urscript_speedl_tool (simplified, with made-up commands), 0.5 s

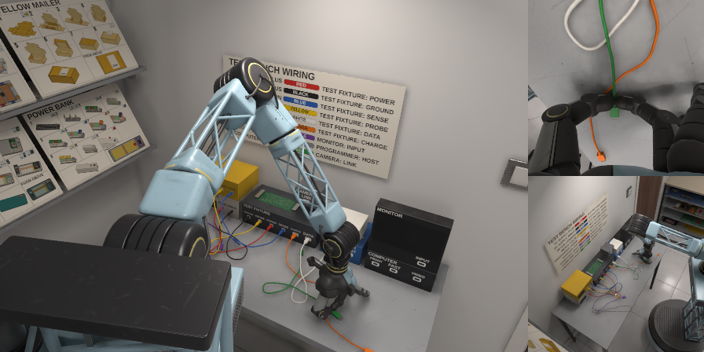R 219 972 836, 3 100 2, 77 -3 64, 0, tips 0 -15 158, 30 124 157, 0 8 160, -30 124 158. Base. Camera 975, 1 52 86, 100 -2 0

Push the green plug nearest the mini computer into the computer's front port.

speedl(in_tool([0.000, 0.002, -0.050, 0.00, 0.00, 0.00]), a=5)
rq_move(255)
set_thumb([0.000, 0.000, 0.000])
set_index([0.000, -0.023, 0.017])
set_middle([0.000, -0.002, -0.001])
set_ring([0.000, -0.014, 0.012])
set_base([0.000, 0.000, 0.000])
